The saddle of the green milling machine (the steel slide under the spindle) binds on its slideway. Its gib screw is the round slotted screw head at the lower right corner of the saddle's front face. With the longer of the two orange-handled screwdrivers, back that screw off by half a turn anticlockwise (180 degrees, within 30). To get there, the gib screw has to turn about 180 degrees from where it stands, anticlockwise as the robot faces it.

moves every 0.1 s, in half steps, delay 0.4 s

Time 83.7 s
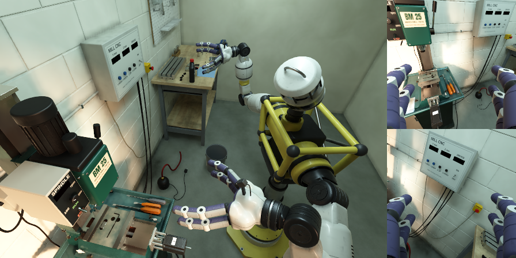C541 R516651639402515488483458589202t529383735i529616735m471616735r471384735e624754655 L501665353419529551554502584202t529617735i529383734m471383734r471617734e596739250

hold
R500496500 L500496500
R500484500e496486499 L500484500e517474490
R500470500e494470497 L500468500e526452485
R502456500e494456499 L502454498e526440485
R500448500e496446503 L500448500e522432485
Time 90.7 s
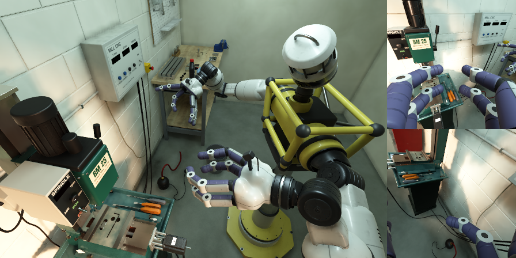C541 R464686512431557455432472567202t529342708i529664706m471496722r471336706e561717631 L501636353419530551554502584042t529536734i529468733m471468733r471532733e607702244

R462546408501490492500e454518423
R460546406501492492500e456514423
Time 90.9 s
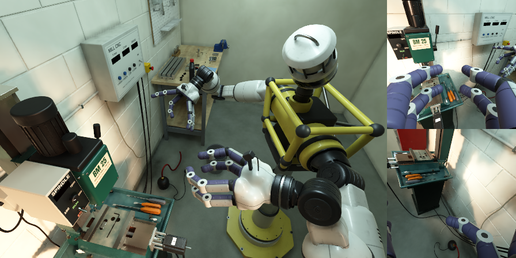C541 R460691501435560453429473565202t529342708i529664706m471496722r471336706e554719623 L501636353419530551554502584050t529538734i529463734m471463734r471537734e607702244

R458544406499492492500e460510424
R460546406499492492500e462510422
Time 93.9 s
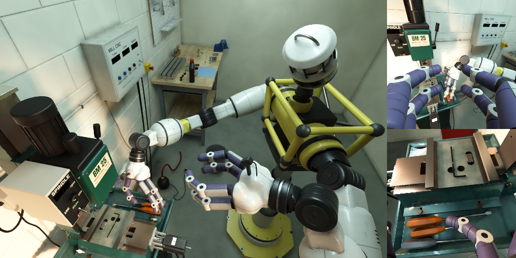C541 R414751388484580442405504531202t529342708i529664706m471496722r471336706e519700508 L501641353420529553554496584051t529539734i529462734m471462734r471538734e607708247

R517514494 L490568501520498487500
R525506495500500500500 L492570503520498487500
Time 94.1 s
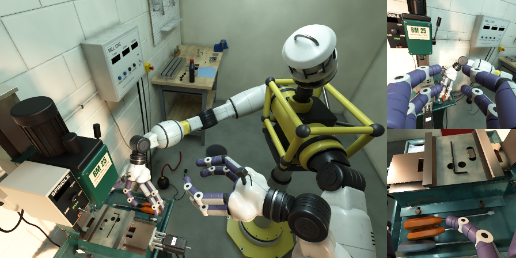C541 R414755387484580442405504531202t529342708i529664706m471496722r471336706e519702508 L500648353422527556554486583051t529539734i529462734m471462734r471538734e606719251

R529502492m500500501 L494572503522498487500
R532502490m500500502e505522507 L494572503522498487500
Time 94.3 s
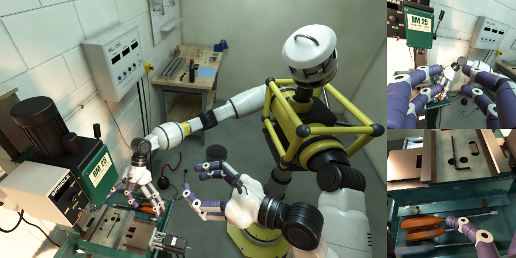C541 R415758387484580442405504532202t529342708i529664706m471496722r471336706e520704509 L499656353422526558553478582051t529539734i529462734m471462734r471538734e608730256

R532500490e507522505 L493570505520496489500
R532500488 L495570505520496489500
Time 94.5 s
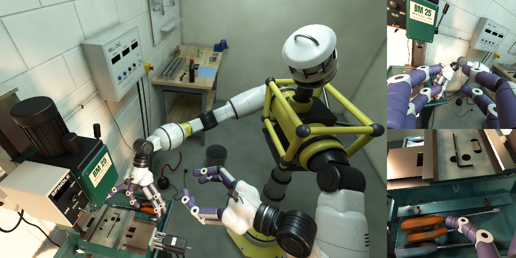C541 R417759387483579441406503533202t529342708i529664706m471496722r471336706e520708511 L498663353423525559552469580051t529539734i529462734m471462734r471538734e611739261

R532500490 L497568506520496487500
R532498490m500498498 L497570508522496487500
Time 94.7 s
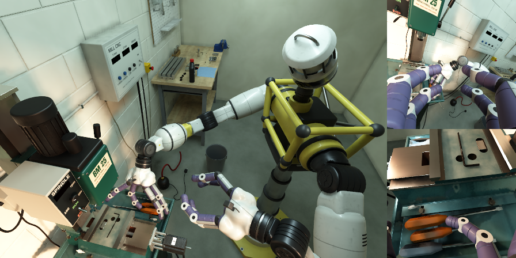C541 R420760386482579442406503533202t529342708i529664706m471496722r471336706e521710513 L497671354424522561550459577051t529539734i529462734m471462734r471538734e614748267

R530498490m500497497 L497570508520496489500
R529498492m500497496 L499570510520494489500
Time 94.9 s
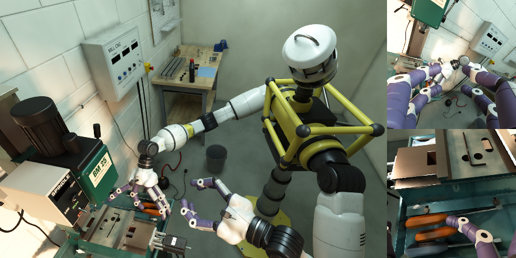C541 R422759385482579442406503533202t529342708i529664706m471497723r471336706e522713514 L496676354424521562548453574051t529539734i529462734m471462734r471538734e619756273

R532498490m500493494 L499568510520494489500e547550567
R536502489m500487492 L500570512522494487500
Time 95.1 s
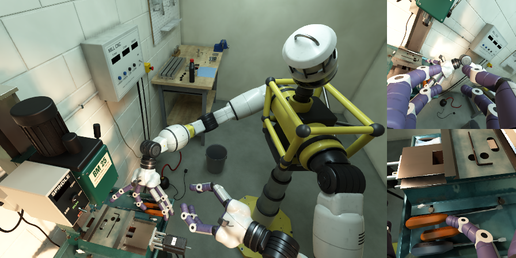C541 R427759384482579442406503533202t529342708i529664706m471497724r471336706e522715516 L496685355425519563544443570051t529539734i529462734m471462734r471538734e624763280

R536502489m500487493 L502570512522492487500
R534498490m500490497 L504568515520492489500
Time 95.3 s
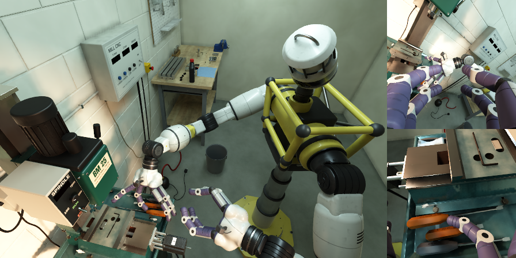C541 R429759383482579442406502533202t529342708i529664706m471501725r471336706e522717517 L496693356424517563541436565051t529539734i529462734m471462734r471538734e630770287

R531498492m500497502 L506564517518492488500
R529500494m500504505e506516501 L506566517518490486500
